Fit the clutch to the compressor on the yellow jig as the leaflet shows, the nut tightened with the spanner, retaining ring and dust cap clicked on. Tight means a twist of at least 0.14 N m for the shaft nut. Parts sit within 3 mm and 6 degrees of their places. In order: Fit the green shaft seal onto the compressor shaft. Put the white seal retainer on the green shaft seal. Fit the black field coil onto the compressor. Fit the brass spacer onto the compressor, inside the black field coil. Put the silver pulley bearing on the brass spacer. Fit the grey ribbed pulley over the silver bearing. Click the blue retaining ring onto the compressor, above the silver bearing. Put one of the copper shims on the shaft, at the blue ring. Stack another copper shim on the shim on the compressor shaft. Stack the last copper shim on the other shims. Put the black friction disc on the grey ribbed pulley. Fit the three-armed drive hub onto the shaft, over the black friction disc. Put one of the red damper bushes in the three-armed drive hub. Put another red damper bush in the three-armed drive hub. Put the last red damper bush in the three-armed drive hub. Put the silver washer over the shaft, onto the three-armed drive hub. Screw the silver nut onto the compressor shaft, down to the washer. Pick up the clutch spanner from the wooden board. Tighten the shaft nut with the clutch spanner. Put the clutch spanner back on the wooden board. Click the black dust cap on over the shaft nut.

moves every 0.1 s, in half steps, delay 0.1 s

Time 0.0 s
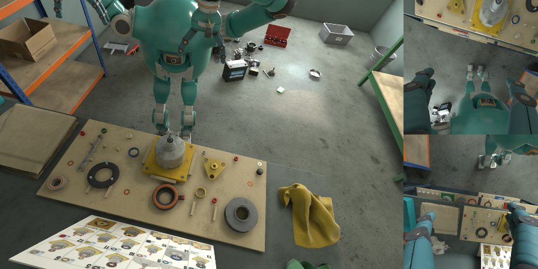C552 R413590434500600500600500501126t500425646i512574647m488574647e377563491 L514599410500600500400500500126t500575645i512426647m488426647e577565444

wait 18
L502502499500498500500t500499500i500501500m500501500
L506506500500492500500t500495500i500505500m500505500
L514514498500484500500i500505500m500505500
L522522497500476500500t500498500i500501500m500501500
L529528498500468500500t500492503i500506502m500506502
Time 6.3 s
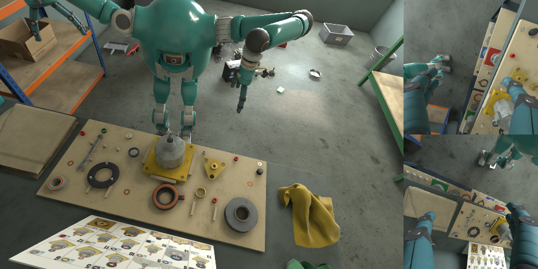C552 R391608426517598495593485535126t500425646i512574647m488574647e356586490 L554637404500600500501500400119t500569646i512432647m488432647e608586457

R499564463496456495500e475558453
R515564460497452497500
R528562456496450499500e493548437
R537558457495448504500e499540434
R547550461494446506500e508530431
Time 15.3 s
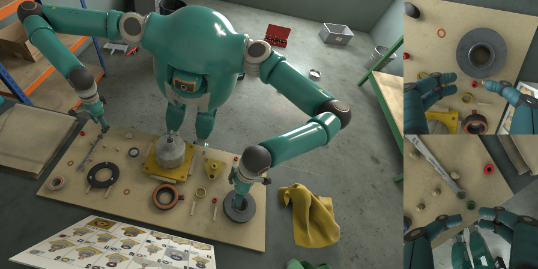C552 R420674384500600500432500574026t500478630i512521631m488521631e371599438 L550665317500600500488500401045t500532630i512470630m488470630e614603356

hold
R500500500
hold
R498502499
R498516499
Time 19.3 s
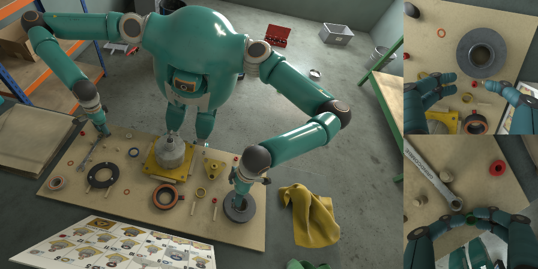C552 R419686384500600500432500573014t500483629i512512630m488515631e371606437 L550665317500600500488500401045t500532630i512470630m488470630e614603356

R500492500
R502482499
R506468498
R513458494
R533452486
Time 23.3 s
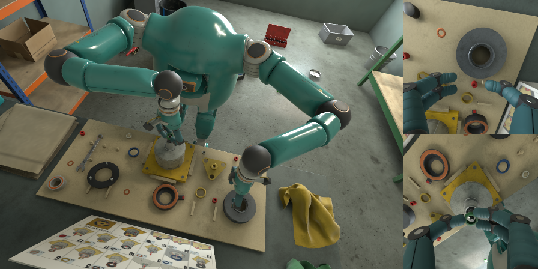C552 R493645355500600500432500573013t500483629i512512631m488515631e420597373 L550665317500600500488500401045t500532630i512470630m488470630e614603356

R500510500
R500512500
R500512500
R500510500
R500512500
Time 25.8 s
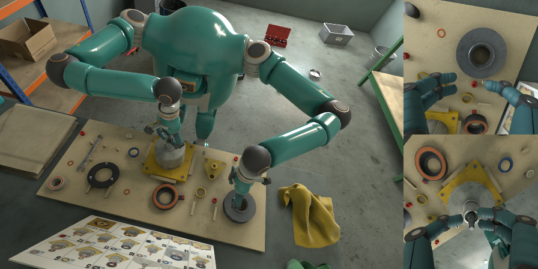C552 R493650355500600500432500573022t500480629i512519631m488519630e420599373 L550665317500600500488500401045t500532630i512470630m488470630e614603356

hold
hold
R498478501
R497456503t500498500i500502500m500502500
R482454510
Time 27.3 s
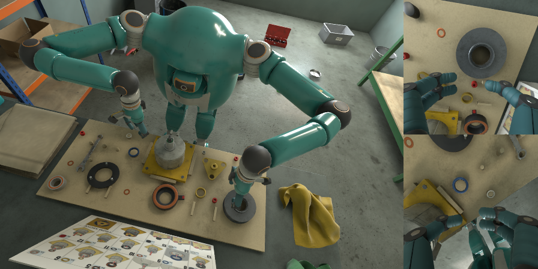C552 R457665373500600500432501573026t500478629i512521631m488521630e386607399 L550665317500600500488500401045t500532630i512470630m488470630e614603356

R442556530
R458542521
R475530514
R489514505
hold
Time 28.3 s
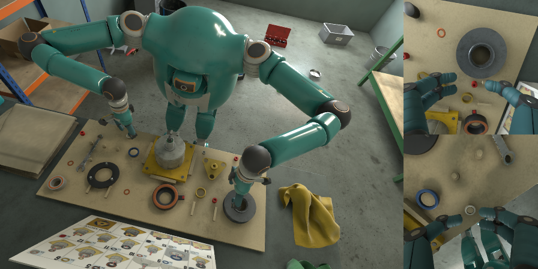C552 R447677378500600500432500573026t500478629i512521631m488521630e380609410 L550665317500600500488500401045t500532630i512470630m488470630e614603356

R502536499
R502530499
R500518500
hold
hold
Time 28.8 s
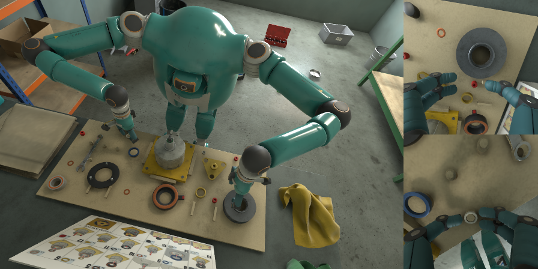C552 R447683378500600500432500573026t500478629i512521631m488521630e380613409 L550665317500600500488500401045t500532630i512470630m488470630e614603356

R500500500t500505500i500496500m500496500
Rt500506500i500495500m500495500
Ri500495500m500495500
Rt500503500i500495500m500495500
Rt500497500i500495500m500495500
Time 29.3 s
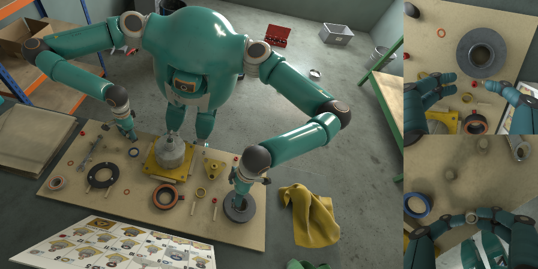C552 R448683378500600500432500573015t500483630i512516631m488516631e380613409 L550665317500600500488500401045t500532630i512470630m488470630e614603356

Rt500497500i500495500m500501500
Ri500495500m500501500
Ri500495500
Rt500502500i500500499m500499500
Rt500504499i500499499m500497499
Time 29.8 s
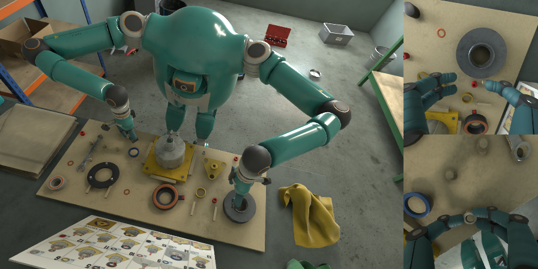C552 R447683378500600500432500573016t500480630i512510631m488516631e380613409 L550665317500600500488500401045t500532630i512470630m488470630e614603356

hold
Rt500503499i500498499
Rt500503499i500497499m500498499
hold
Rt500504499m500497499
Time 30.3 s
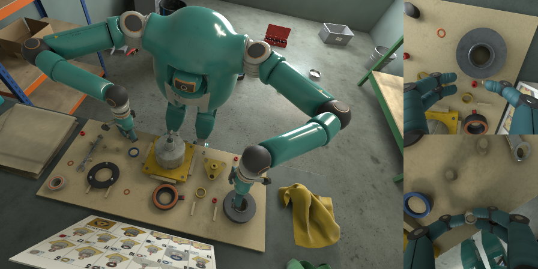C552 R448683378500600500432500573013t500482629i512511631m488514630e380613409 L550665317500600500488500401045t500532630i512470630m488470630e614603356

Ri500496498
hold
hold
R500492500
R500482500
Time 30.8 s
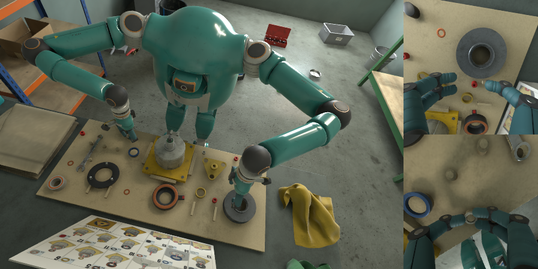C552 R448682378500600500432500573012t500483630i512510630m488514630e380613409 L550665317500600500488500401045t500532630i512470630m488470630e614603356

R504468499
R513456494t500505497i500497499m500497499
R533448484
R551444474
R561436467
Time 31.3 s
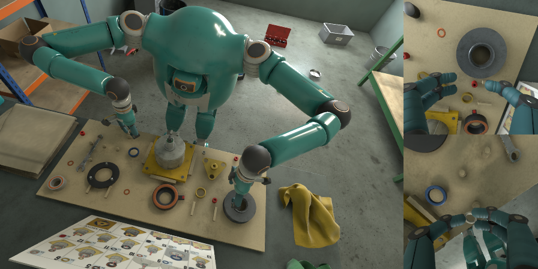C552 R454670375500600499432500573011t500483630i512510630m488513630e384609403 L550665317500600500488500401045t500532630i512470630m488470630e614603356

R565434466e552472432
R567432465
R567432467
R567432467
R569432465
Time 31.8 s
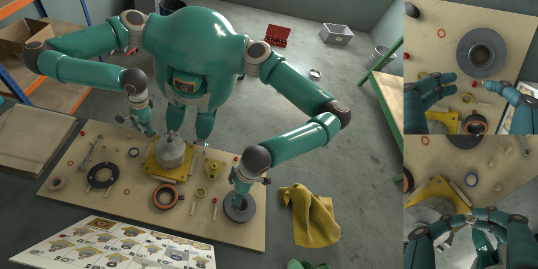C552 R472652366500600500432500573011t500483630i512510630m488513630e399601385 L550665317500600500488500401045t500532630i512470630m488470630e614603356

R571438464
R572446463
R567464465
R558482470
R540498480
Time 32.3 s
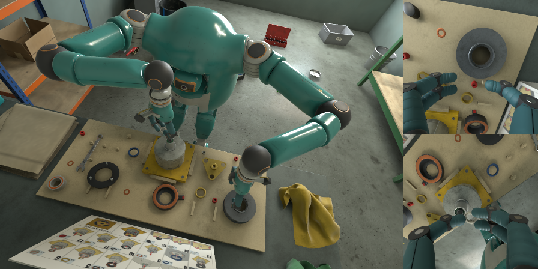C552 R490640357500600501432500573011t500483630i512510630m488513630e418595374 L550665317500600500488500401045t500532630i512470630m488470630e614603356

R522506489
R509506495
hold
hold
hold
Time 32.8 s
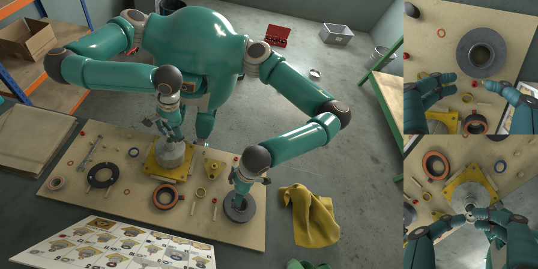C552 R493641355500600500432500573011t500483630i512510630m488513630e421595373 L550665317500600500488500401045t500532630i512470630m488470630e614603356

hold
R502500499
R502504499
R502508499i500498500
R500510500
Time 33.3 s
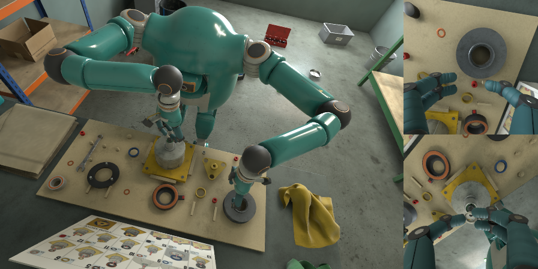C552 R493642355500600500432500573011t500483630i512510630m488513630e421595373 L550665317500600500488500401045t500532630i512470630m488470630e614603356

R500510500
R500510500
R500512500
R500512500
R500510500
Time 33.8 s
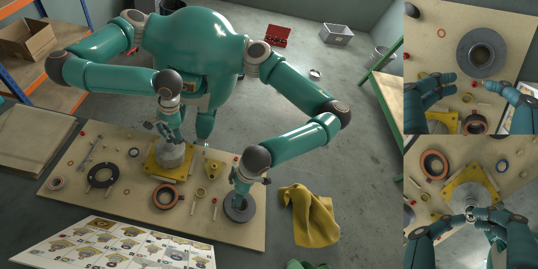C552 R493645355500600500432500573011t500483630i512510631m488513630e420597373 L550665317500600500488500401045t500532630i512470630m488470630e614603356

R500510500
R500512500
R500512500
R500510500
R500510500
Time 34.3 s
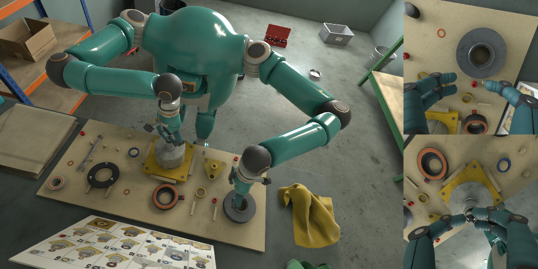C552 R493648355500600500432500573011t500483630i512510631m488513630e420599373 L550665317500600500488500401045t500532630i512470630m488470630e614603356

R500510500
R500512500
R500512500
R500508500
hold
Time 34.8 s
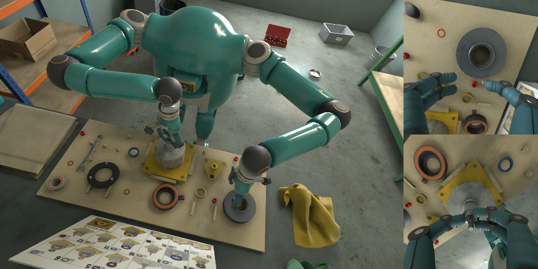C552 R493650355500600500432500573011t500483630i512510631m488513630e420600373 L550665317500600500488500401045t500532630i512470630m488470630e614603356

Rt500505497i500497499
Rt500506496i500496499m500496499
hold
Rt500503498i500498499m500498499
Rt500500501i500499500m500500499
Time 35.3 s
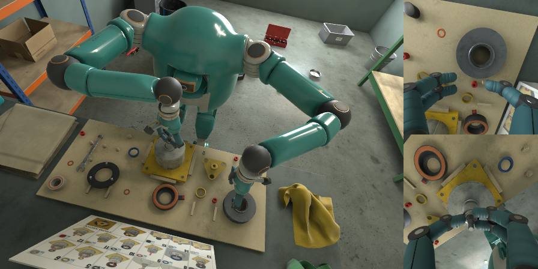C552 R493650355500600500432500573011t500483630i512510631m488513631e420600373 L550665317500600500488500401045t500532630i512470630m488470630e614603356

Rt500498500i500502500m500502500
Rt500497500i500503500m500503500
Rt500495500i500505500m500504500
Rt500495500i500509500m500505500
Rt500496500i500510500m500505500
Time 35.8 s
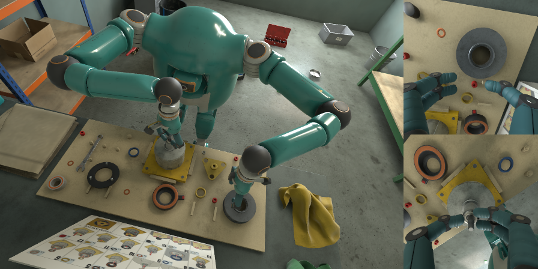C552 R493650355500600500432500573019t500479629i512514630m488517630e420600373 L550665317500600500488500401045t500532630i512470630m488470630e614603356

Rt500500501m500505500
Rt500502501m500503501
Rt500502500i500499500m500500501
Rm500498500
Rm500498500
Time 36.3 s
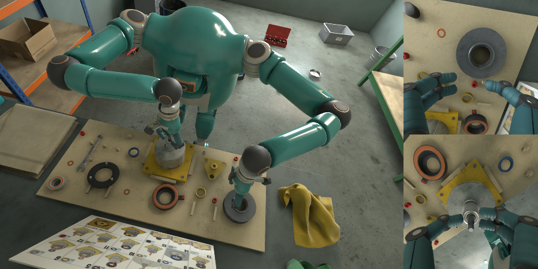C552 R493650355500600500432500573024t500480630i512520630m488520631e420600373 L550665317500600500488500401045t500532630i512470630m488470630e614603356

R500498500
hold
hold
hold
R500492500t500499500i500501500m500501500
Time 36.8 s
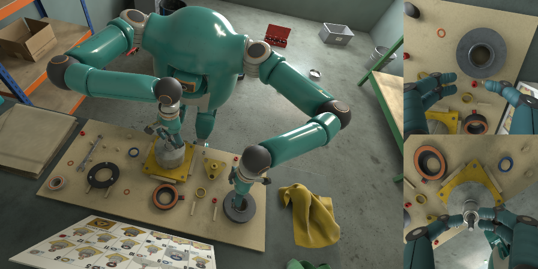C552 R493650355500600500432500573023t500480629i512519630m488519631e420600373 L550665317500600500488500401045t500532630i512470630m488470630e614603356

R500484500
R500476500
R499470498
R501470496
R500474492t500496500i500504500m500504500
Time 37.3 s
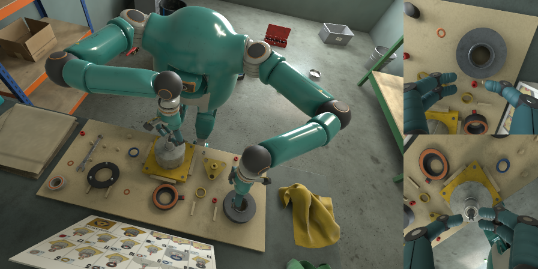C552 R493644355500600500432500573024t500479629i512520630m488520631e421597373 L550665317500600500488500401045t500532630i512470630m488470630e614603356

R500480485t500488501i500512501m500512501
R500488479t500485507i500520513m500520512
R500496471500498500500t500479515i500523516m500523516
R499502463t500475513i500522511m500523511
R500510458500498500500t500478508i500519505m500519505
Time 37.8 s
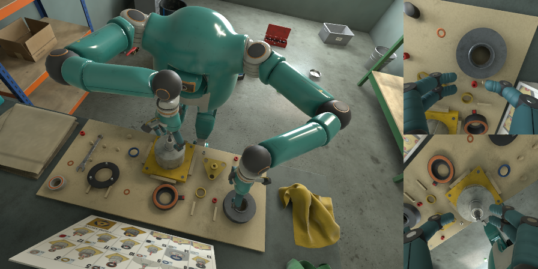C552 R493641348500600500431500573077t500454643i512547645m488547646e422595372 L550665317500600500488500401045t500532630i512470630m488470630e614603356

R499518456500496500500i500513501m500513501
R499526456t500493500
R500530458498498501500
R500532458498498501500
R498532459
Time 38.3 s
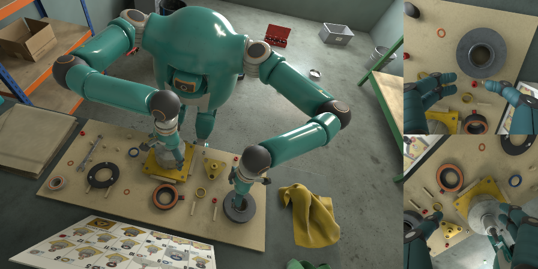C552 R492648337500600500430500571103t500439646i512560646m488560647e426599371 L550665317500600500488500401045t500532630i512470630m488470630e614603356

R499534461500498500500
R499534461498496501500
R501536462
R499538463
R500538465499498498500
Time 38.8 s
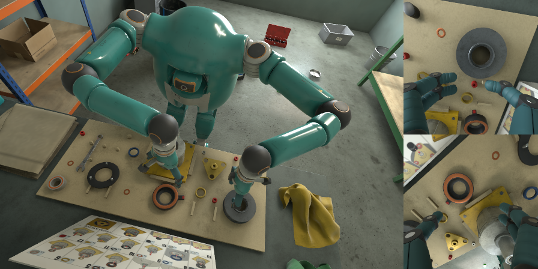C552 R492657326500600500428499570104t500439646i512560646m488560647e431604369 L550665317500600500488500401045t500532630i512470630m488470630e614603356

R500538466
R499540469500498500500
R500538473
R499534475498498501500
R499528477
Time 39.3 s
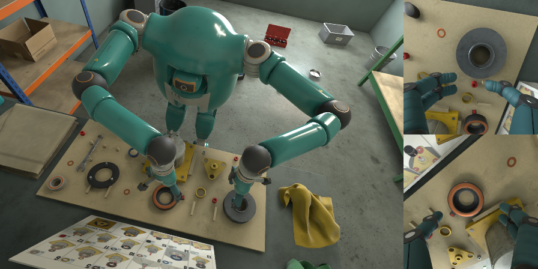C552 R492668318500600501427500568104t500439646i512560646m488560647e436609368 L550665317500600500488500401045t500532630i512470630m488470630e614603356

R499524482
R500520487
R500516492
R500510494
hold
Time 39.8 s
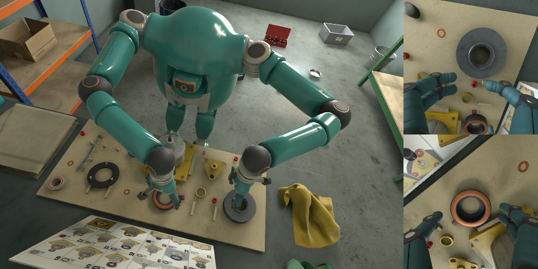C552 R492672315500600500427500568104t500439646i512560646m488560647e438611368 L550665317500600500488500401045t500532630i512470630m488470630e614603356

hold
hold
R503518503
R504534507
R504538507
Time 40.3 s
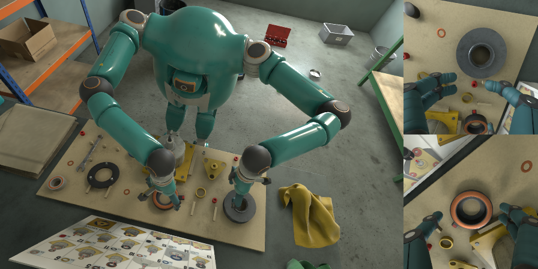C552 R492676316500600500427500568104t500439646i512560646m488560647e439613368 L550665317500600500488500401045t500532630i512470630m488470630e614603356

R503530503
R501518502
hold
hold
Rt500506500i500495500m500496500
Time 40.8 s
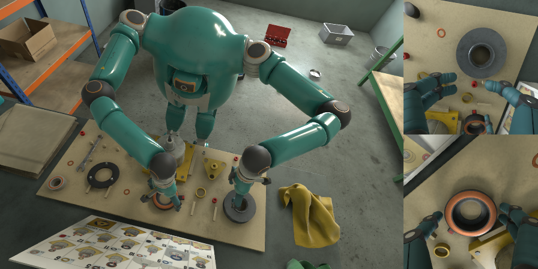C552 R493680316500600500427500568104t500439646i512560646m488560647e439615368 L550665317500600500488500401045t500532630i512470630m488470630e614603356

Rt500514500i500488500m500488500
Rt500512500i500487500m500488500
Ri500488499m500488500
Rt500498500i500498500m500499500
Rt500506501i500494501m500495501
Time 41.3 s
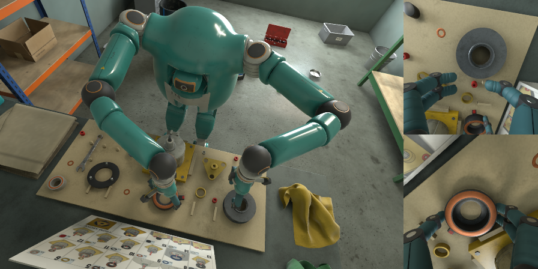C552 R493680316500600500427500568088t500446646i512551646m488551647e439615368 L550665317500600500488500401045t500532630i512470630m488470630e614603356

Rt500514501i500490501m500491501
Rt500515500i500488500m500490500
Rt500518499i500484499m500485499
hold
hold
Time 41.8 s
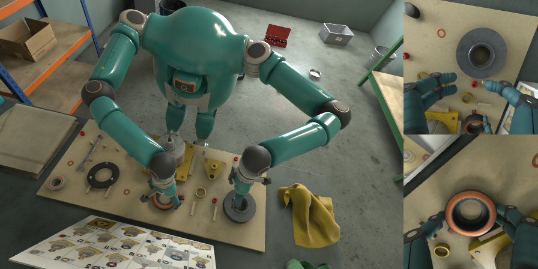C552 R493680316500600500427500568085t500448646i512550646m488550647e439615368 L550665317500600500488500401045t500532630i512470630m488470630e614603356

Rt500518499
hold
hold
hold
hold
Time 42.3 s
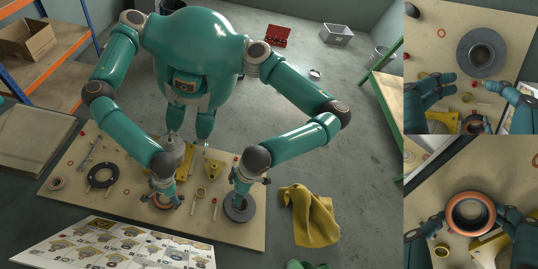C552 R493680316500600500427500568085t500448646i512550646m488550647e439615368 L550665317500600500488500401045t500532630i512470630m488470630e614603356

R499490498
R500478500500498500500
R501460502500496500500
R501448510500492500500
R502438520500482500500
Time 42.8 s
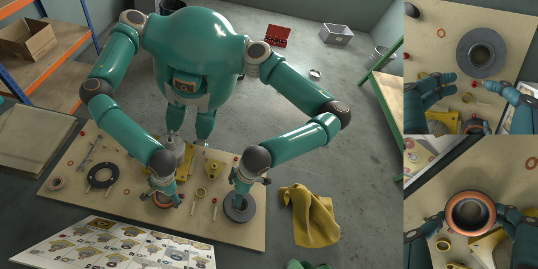C552 R493674317500600500425500566085t500448646i512550646m488550647e437612368 L550665317500600500488500401045t500532630i512470630m488470630e614603356

R500436529500472500500
R500432534500466500500
R500432540502464499500
R501430539500462500500
R501434539500462500500
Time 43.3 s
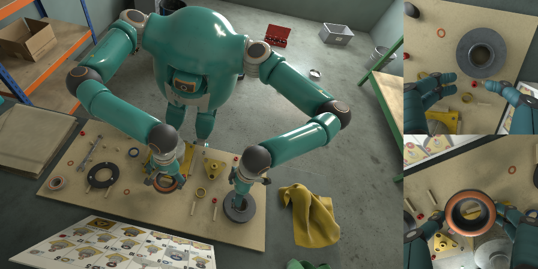C552 R493656326500600499408500540085t500448646i512550646m488550647e431603369 L550665317500600500488500401045t500532630i512470630m488470630e614603356

R501438539500462500500
R499442538502464501500
R499444538502464501500
R501446539500462500500
R501454539500462500500
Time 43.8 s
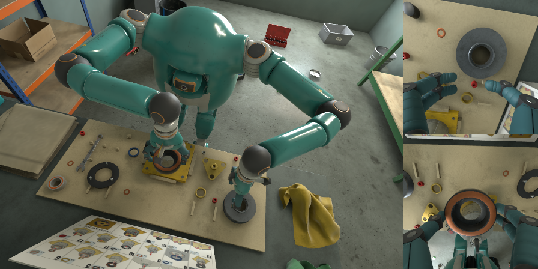C552 R493641336500600500400500506085t500448646i512550646m488550647e427595371 L550665317500600500488500401045t500532630i512470630m488470630e614603356

R501460537502462499500
R501474537502464499500
R499484538500464500500
R500492540500464500500e486482508
R500496540500464500500e486472510
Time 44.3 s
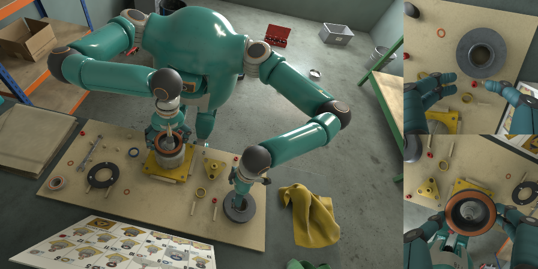C552 R493636347500600500404500471085t500447646i512550646m488550647e424592372 L550665317500600500488500401045t500532630i512470630m488470630e614603356

R501496537500464500500e488480508
R500500535502466499500e492498502
R500510527502474501500e494508500
R499520519500480500500e494514500
R502536512e496520499
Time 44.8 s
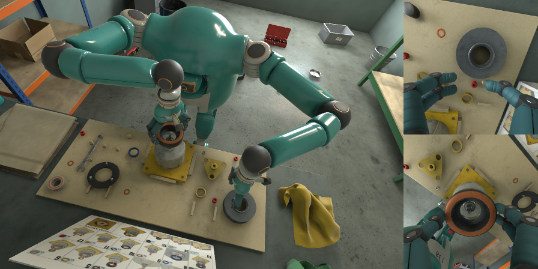C552 R493638355500600499416500446085t500447646i512550646m488550647e421591373 L550665317500600500488500401045t500532630i512470630m488470630e614603356

R500546506502496499500e496524499
R501544502
R500534500
R500518500
hold
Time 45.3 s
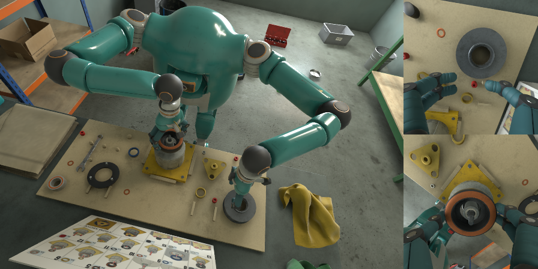C552 R493648355500600500417500445085t500447646i512550646m488550647e420597373 L550665317500600500488500401045t500532630i512470630m488470630e614603356

hold
hold
hold
R498498499500502500500
R498502499
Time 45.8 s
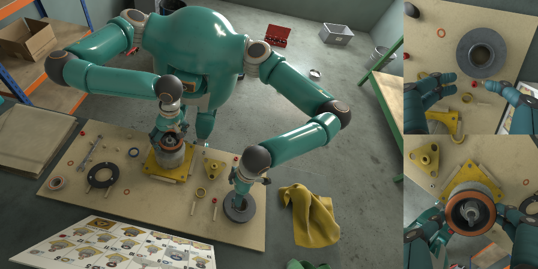C552 R493648355500600500416500445085t500447646i512550646m488550647e420597373 L550665317500600500488500401045t500532630i512470630m488470630e614603356

R500506500
R500508500
R500508500
R500508500
R501506502
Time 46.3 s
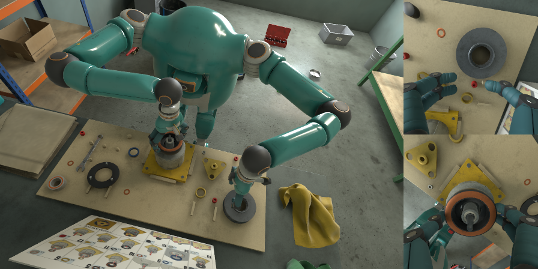C552 R493651355500600500416500445085t500447646i512550646m488550647e420598373 L550665317500600500488500401045t500532630i512470630m488470630e614603356

R501506502
R500508500
R500508500
R500508500
R500506500
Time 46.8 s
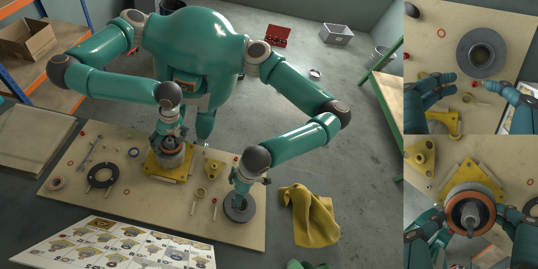C552 R493654355500600500416500445085t500447646i512550646m488550647e420600373 L550665317500600500488500401045t500532630i512470630m488470630e614603356

R500506500
R501502502
R501500502
hold
hold
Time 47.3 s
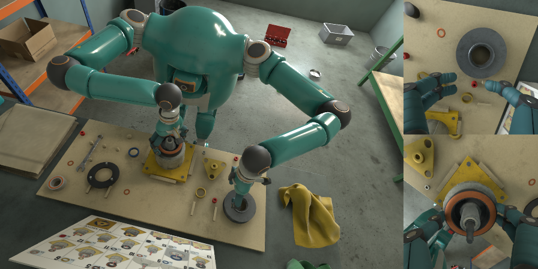C552 R493655355500600500416500445085t500448646i512550646m488550647e420601373 L550665317500600500488500401045t500532630i512470630m488470630e614603356

R500502500t500509500i500492500m500493500 L478504504
Rt500499500i500499500m500499500 L453510510
R500500500t500498500i500501500m500501500 L427518514
R500496500t500498500i500503500m500503500 L411526517
R500478500t500497500i500504500m500504500 L411532517
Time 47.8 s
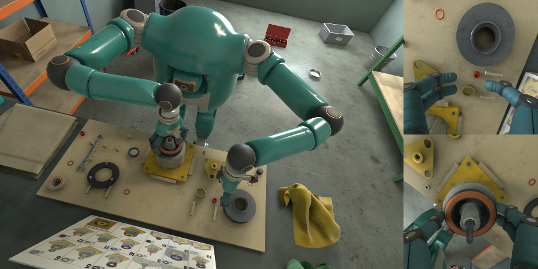C552 R493655355500600500416500445090t500445646i512552646m488552646e420601373 L536669320500600500488500401045t500532630i512470630m488470630e605607350

R500456500t500506500i500497500m500497500 L424532517
R495436497t500513500i500490500m500491500 L447526512
R486430496t500519499i500485500m500486500 L468520505
R465438488t500504500i500495500m500495500 L484510503
R444458481t500503494i500494493m500495494
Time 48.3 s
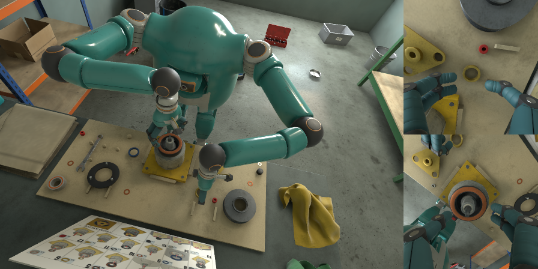C552 R490640354500600500416500445066t500459645i512542646m488543647e418593375 L523675322500600500488500401045t500532630i512470630m488470630e594612346

R430480477t500502492m500496493 L500500500
R426498477i500497493m500496493
R419516474t500503498i500500501m500499500 L500500500
R412530472t500507500i500495501m500495501
R409538469t500501499i500499498m500499498
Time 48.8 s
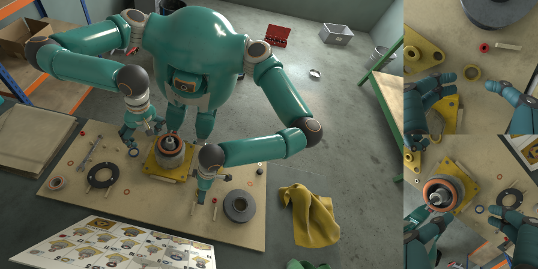C552 R469640347500600501416501445057t500463638i512537641m488537641e403595383 L523675323500600500488500401045t500532630i512470630m488470630e595612346

R407538470498500501500t500501502i500497498m500497498
R407538470t500505500i500494497m500494497e450512542
R409536469t500498499i500502500m500502500
R407536470t500501498i500500499m500500499
R407538470t500495498i500504499m500504499
